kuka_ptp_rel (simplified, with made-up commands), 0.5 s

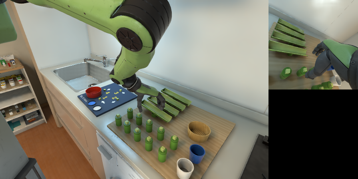R joints -52 65 117 -72 121, 221 -496 143, -1 -10 -100, 34 -94 9, 73, tips 15 3 124, 21 91 126, 4 91 125, -13 91 122. Torso joints 924. Base. Camera -318 -504 532, 87 13 -48, 13 -99 -3

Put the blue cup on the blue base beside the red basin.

PTP_REL {A1 -9.22, A2 4.98, A3 -10.51, A4 -0.75, A5 19.33}
GRIP(72.6)
